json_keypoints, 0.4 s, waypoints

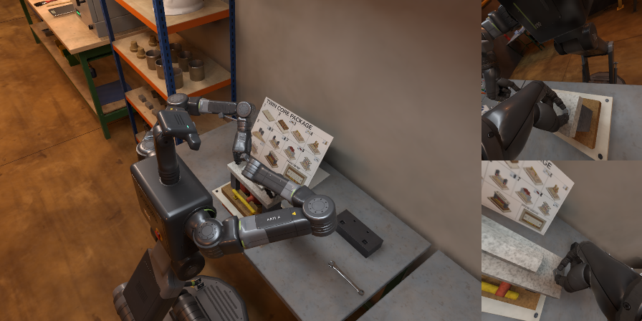R 374 -75 1056, 0 0 -100, 100 -8 0, 1, tips 13 35 124, 16 57 125, 6 45 63, -10 42 56, -22 42 51. L 365 162 1057, 1 0 -100, 71 71 1, 1, tips 14 -35 124, 16 -59 125, 7 -44 63, -10 -41 57, -22 -41 51. Base. Camera -285 -828 2185, 40 60 -69, 83 -56 0
{"right": {"points": [374.2, -75.5, 1175.9, 363.2, -74.4, 1056.0, 384.5, -76.2, 1055.9], "thumb": [13.1, 34.6, 124.3], "index": [16.5, 57.1, 124.9], "middle": [6.3, 44.8, 62.9], "ring": [-10.3, 41.7, 56.0], "little": [-21.9, 41.6, 50.8]}, "left": {"points": [363.8, 162.2, 1176.5, 372.3, 169.6, 1056.6, 357.4, 154.6, 1056.5], "thumb": [14.1, -35.4, 123.8], "index": [15.7, -58.6, 125.5], "middle": [6.6, -44.5, 63.2], "ring": [-10.2, -41.2, 56.9], "little": [-21.6, -40.8, 51.3]}, "base": [0.0, 0.0, 0.000]}

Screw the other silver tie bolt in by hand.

{"right": {"points": [374.1, -73.3, 1174.3, 364.7, -71.3, 1054.3, 384.2, -76.0, 1054.4], "thumb": [16.7, 48.9, 119.9], "index": [17.5, 46.5, 121.8], "middle": [6.3, 44.8, 62.6], "ring": [-10.2, 43.6, 55.3], "little": [-21.5, 41.6, 50.6]}, "left": {"points": [364.4, 163.9, 1174.7, 373.0, 170.1, 1054.7, 356.5, 158.0, 1054.7], "thumb": [15.5, -45.9, 120.7], "index": [17.7, -46.0, 121.4], "middle": [6.6, -45.2, 62.8], "ring": [-10.1, -43.6, 55.6], "little": [-21.1, -40.7, 51.1]}, "base": [0.1, 0.0, 0.001]}
